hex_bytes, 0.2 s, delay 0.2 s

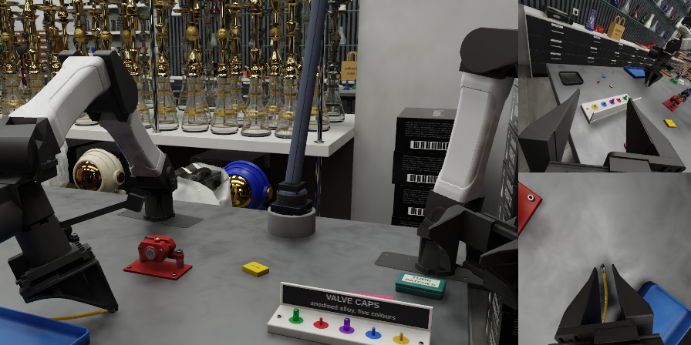R -213 343 659, 37 93 -5, 42 -22 -88, 24. L 253 236 604, -84 13 -53, -54 -15 83, 75. Camera 363, 0 23 97, 100 0 0

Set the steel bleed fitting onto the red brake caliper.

8017F580B800800800CFB800800800800800800000
